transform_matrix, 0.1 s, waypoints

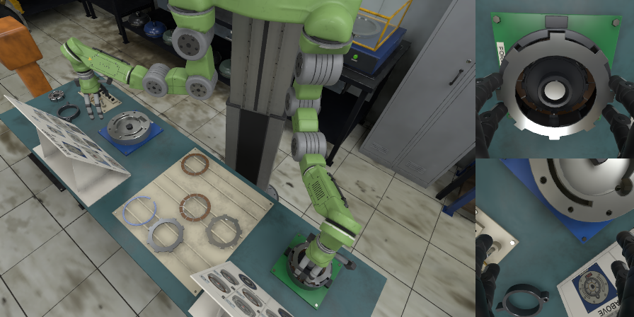R 154 -644 110, 0 0 -100, 89 45 0, 126, tips 18 -74 147, 18 74 147, -18 74 147, -18 -74 147. L 484 359 74, 0 0 -100, 94 -35 0, 110, tips 18 64 147, 18 -62 147, -18 -62 147, -18 63 147. Base. Camera 827 187 917, -60 -17 -78, -33 94 5
right matrix: -0.448 0.894 0.003 0.154 0.894 0.448 -0.001 -0.644 -0.003 0.002 -1.000 0.110; gripper: 0.126; thumb: 0.018 -0.074 0.147; index: 0.018 0.074 0.147; middle: -0.018 0.074 0.147; ring: -0.018 -0.074 0.147
left matrix: 0.349 0.937 -0.002 0.484 0.937 -0.349 0.005 0.359 0.004 -0.003 -1.000 0.074; gripper: 0.110; thumb: 0.018 0.064 0.147; index: 0.018 -0.062 0.147; middle: -0.018 -0.062 0.147; ring: -0.018 0.063 0.147
base: 0.000 0.000 0.000

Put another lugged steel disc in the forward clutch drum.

left matrix: 0.342 0.940 0.002 0.484 0.940 -0.342 0.001 0.359 0.002 0.002 -1.000 0.066; gripper: 0.095; thumb: 0.018 0.063 0.148; index: 0.018 -0.061 0.148; middle: -0.018 -0.060 0.147; ring: -0.018 0.062 0.147
base: 0.001 -0.001 0.000
